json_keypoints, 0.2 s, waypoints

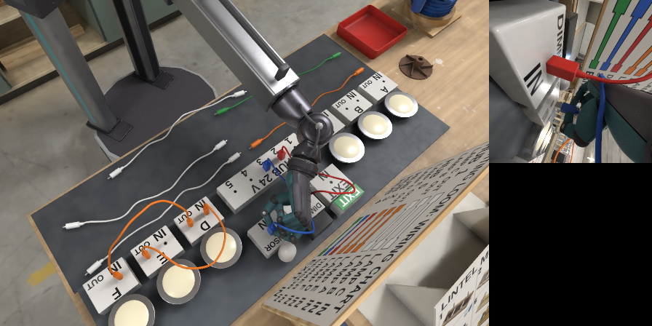R 777 -488 76, -48 -77 -42, 84 -54 2, 0, tips 18 34 104, 19 60 104, 7 32 70, -7 29 66, -17 30 61. Base. Camera 832 -714 769, -22 44 -87, 88 47 1
{"arm": {"points": [835.4, -396.4, 126.6, 768.8, -483.0, 75.8, 785.7, -493.8, 76.1], "thumb": [18.3, 34.5, 104.2], "index": [19.2, 60.0, 104.1], "middle": [6.7, 32.4, 69.8], "ring": [-7.4, 28.6, 65.8], "little": [-17.1, 29.5, 61.0]}, "base": [0.0, 0.0, 0.000]}

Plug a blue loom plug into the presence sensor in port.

{"arm": {"points": [834.3, -396.0, 125.5, 767.6, -482.5, 74.8, 784.7, -493.5, 75.1], "thumb": [18.2, 41.6, 100.0], "index": [20.6, 50.6, 99.3], "middle": [6.7, 31.7, 70.4], "ring": [-8.1, 28.7, 62.9], "little": [-15.4, 30.1, 63.2]}}
